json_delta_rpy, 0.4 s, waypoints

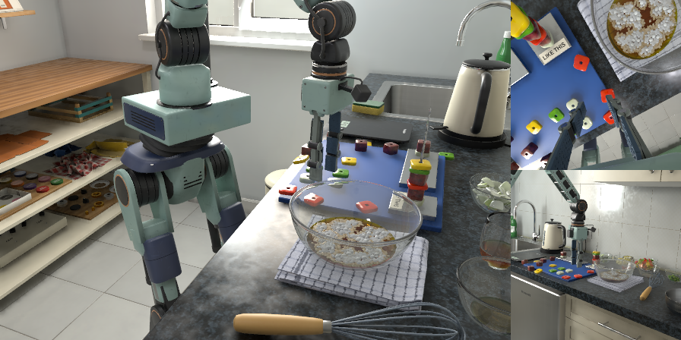R 460 33 84, 1 1 -100, 14 -99 -1, 48. Base. Camera 966 -628 442, -67 62 -41, 68 73 0

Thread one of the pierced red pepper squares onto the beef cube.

{"arm": {"position": {"x": 0.9, "y": -30.1, "z": -11.3}, "rotation": {"roll": -0.4, "pitch": 0.3, "yaw": -1.4}}, "base": {"forward": -0.2, "left": -0.2, "turn_left": 0.0}}
